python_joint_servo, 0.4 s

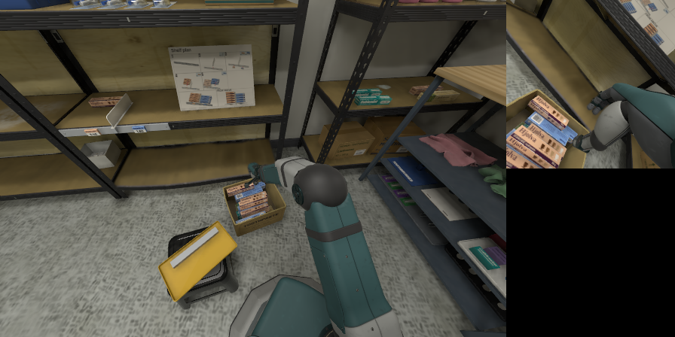R joints -52 49 91 -5 -3, 464 543 415, 11 9 -99, 57 81 14, 58, tips 15 11 124, 21 83 126, 4 84 126. Torso joints 179. Base. Head 35 49. Camera 4 218 1129, 54 38 -75, 58 -81 0
arm.servo_j([-0.912, 0.862, 1.589, -0.092, -0.055])
arm.gripper.move(0.058)
arm.move_thumb(0.015, 0.011, 0.124)
arm.move_index(0.021, 0.083, 0.126)
arm.move_middle(0.004, 0.084, 0.126)
torso.move(0.179)
base.move(0.000, 0.000, 0.000)
head.move(0.618, 0.849)

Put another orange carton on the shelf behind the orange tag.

arm.servo_j([-0.915, 1.082, 1.497, -0.225, -0.053])
arm.move_thumb(0.015, 0.010, 0.124)
head.move(0.617, 0.849)
